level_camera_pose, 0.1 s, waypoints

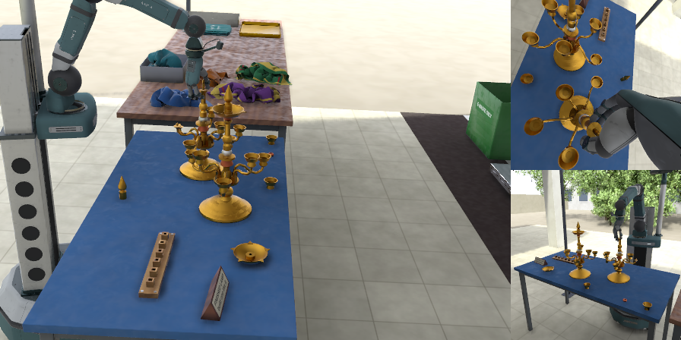R -159 613 1968, 32 80 51, -43 60 -67, 30, tips 18 24 123, 22 68 124, 4 71 124. Base. Camera 931, 2 42 91, 100 -4 0
R460653742532580551457560433030t500500500i500500500m500500500 B500500500

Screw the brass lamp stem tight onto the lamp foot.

R460653742493580560510560421029t498502499m500501500
